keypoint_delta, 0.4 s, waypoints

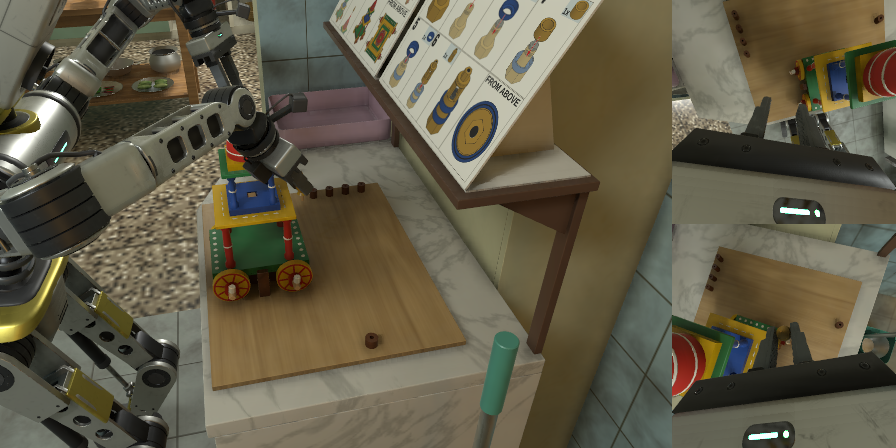R -65 491 818, 43 82 38, 67 -1 -74, 19. L -215 430 1096, 33 94 -8, -23 0 -97, 36. Base. Camera 775, 0 58 82, 100 1 0

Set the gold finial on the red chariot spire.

R439401557507500493494500508 L500500500
